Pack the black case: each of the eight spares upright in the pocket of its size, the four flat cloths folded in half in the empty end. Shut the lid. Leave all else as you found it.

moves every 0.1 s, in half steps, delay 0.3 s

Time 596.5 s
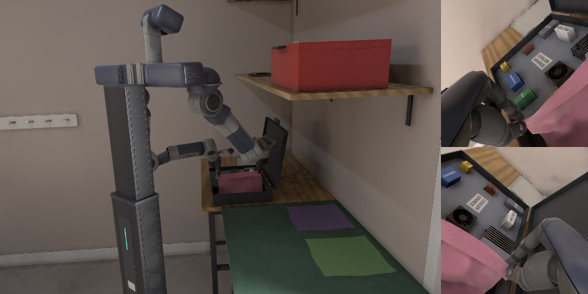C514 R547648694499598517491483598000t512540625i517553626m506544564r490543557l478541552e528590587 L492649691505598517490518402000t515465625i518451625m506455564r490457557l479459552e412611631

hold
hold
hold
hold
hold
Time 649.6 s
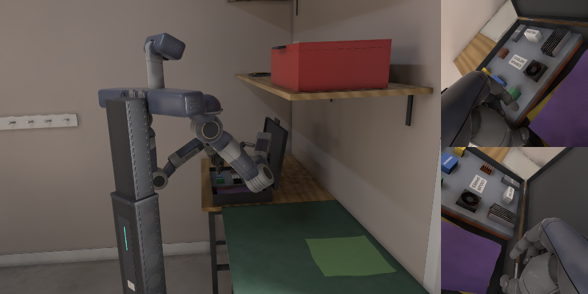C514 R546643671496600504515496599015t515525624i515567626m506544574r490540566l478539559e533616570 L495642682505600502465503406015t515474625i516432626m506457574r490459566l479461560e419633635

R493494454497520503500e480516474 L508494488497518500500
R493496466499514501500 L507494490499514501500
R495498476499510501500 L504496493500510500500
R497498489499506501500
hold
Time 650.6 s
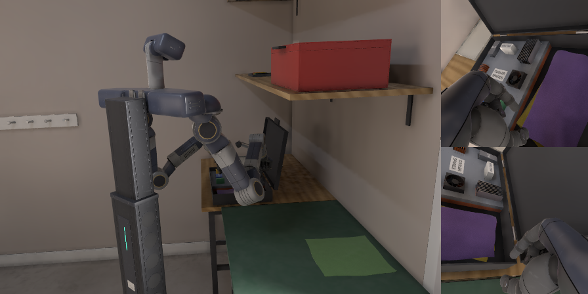C514 R544641653493600503543500590015t515525624i515567626m506544574r490540566l478539559e523624559 L498641678504600499444501417015t515474625i516432626m506457574r490459566l479461560e420633635

B497491472
B496487462
B496483452
L501498496 B495480443
R500500497 B494478436
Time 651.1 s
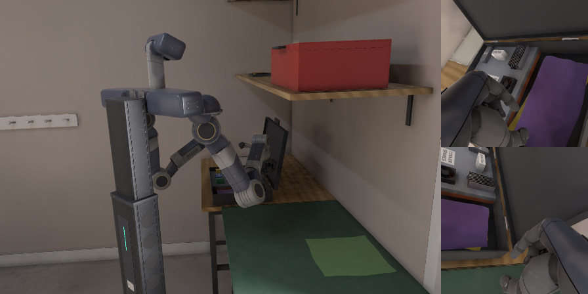C514 R549641644493600503548500588015t515525624i515567626m506544574r490540566l478539559e523624553 L505641672504600498439501421015t515474625i516432626m506457574r490459566l479461560e423633634

B493477430
B492475426
L497498497500500500500 B492474423
L497498497 B492474422
B492475423
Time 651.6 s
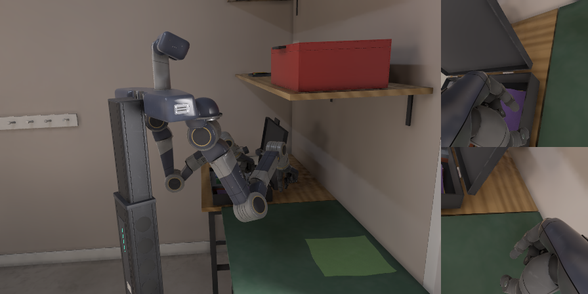C514 R567641604494600505567500574015t515525624i515567626m506544574r490540566l478539559e520624524 L531641642503600497422501437015t515474625i516432626m506457574r490459566l479461560e441633625

B492475425
B493476429
B494478435
B495481443
B495484452
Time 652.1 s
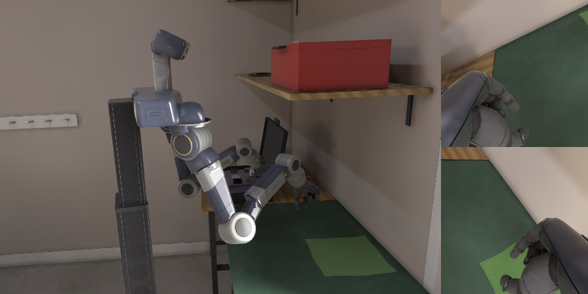C514 R575641551496600507586500551015t515525624i515567626m506544574r490540566l478539559e507624487 L551641597502600497407500462015t515474625i516432626m506457574r490459566l479461560e461633607

B496487461
B498491471
B499494483
hold
hold
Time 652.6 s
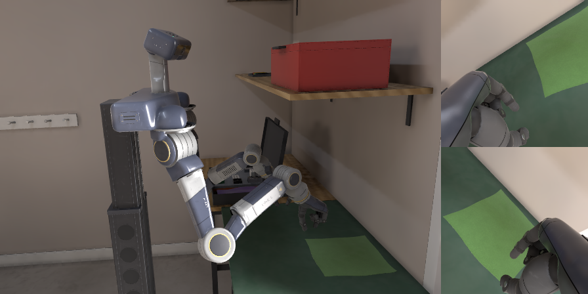C514 R571641516497600508594500534015t515525624i515567626m506544574r490540566l478539559e491624465 L557641566501600497402501480015t515474625i516432626m506457574r490459566l479461560e471633591

hold
hold
hold
R499498499 L500498500
R510498498500502500500 L514498499
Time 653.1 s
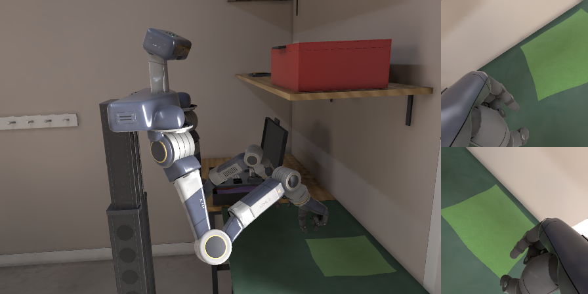C514 R571641513498600507594500533015t515525624i515567626m506544574r490540566l478539559e489624462 L557641563501600496402500482015t515474625i516432626m506457574r490459566l479461560e472633589

R524500497501504501500 L531500498500502500500
R539500495503506500500 L550500499500504500500
R549498493504508501500 L565498497501506499500
R555498493504510501500 L571498497501506499500
R555498493503510500500 L571498497501506499500
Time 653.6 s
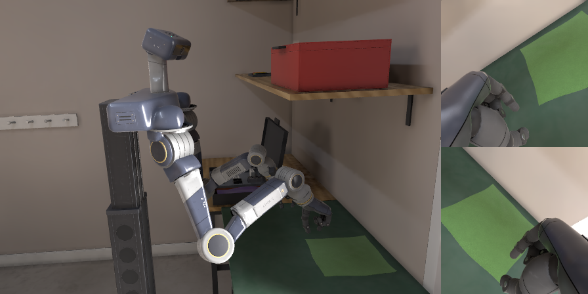C514 R575641512497600508595500531015t515525624i515567626m506544574r490540566l478539559e491623462 L562641563501600497401500483015t515474625i516432626m506457574r490459566l479461560e475633588

R552498493503510500500 L571498497501506499500
R552498493504510498500 L569498495500506500500
R553498492504510498500 L569498495500506500500
R553498492504510501500 L569498495501506499500
R554498495504508501500e540470504 L569498495501506499500
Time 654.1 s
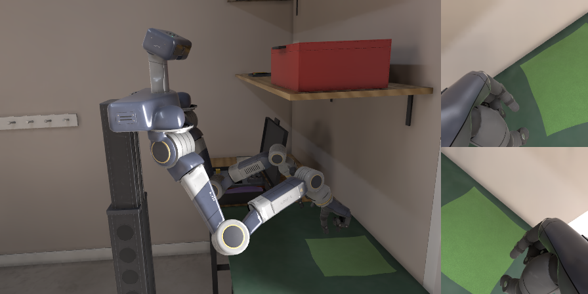C514 R590641510497599512598501522015t515525624i515567626m506544574r490540566l478539559e501618462 L582641561501600498401500489015t515474625i516432626m506456574r490459566l479461560e489628584

R552496493504508498500e537470504 L568498497501506499500
R546498493503508500500 L562498497501506499500
R539498495503508500500 L552498496
R528498499501506499500 L538498497500504497500
R518498498501504499500 L525496499
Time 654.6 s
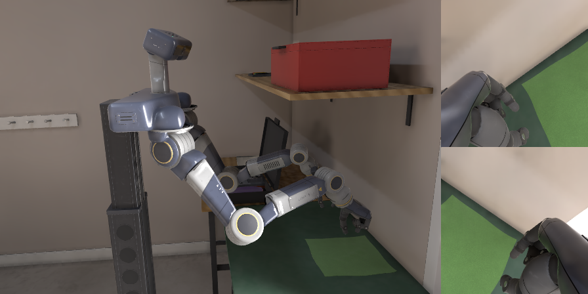C514 R605641508497599516599501514015t515525624i515567626m506544574r490540566l478539559e511611463 L602641560500600499400500495015t515474625i516432626m506456574r490459566l479461560e504618582

R508496500 L513496501
L501498501
hold
hold
R497500500
